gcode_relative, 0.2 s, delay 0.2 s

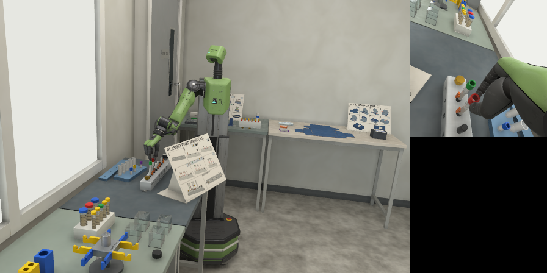R 651 -404 144, 8 0 -100, 74 -67 6, 4, tips 16 32 124, 16 58 125, 6 45 64, -10 42 57. Base. Camera 2620 -275 803, -96 8 -25, 7 100 6

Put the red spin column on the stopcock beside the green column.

G91 G1 X0.0 Y0.0 Z0.0 A0.0 B0.0 C0.0 S0.0
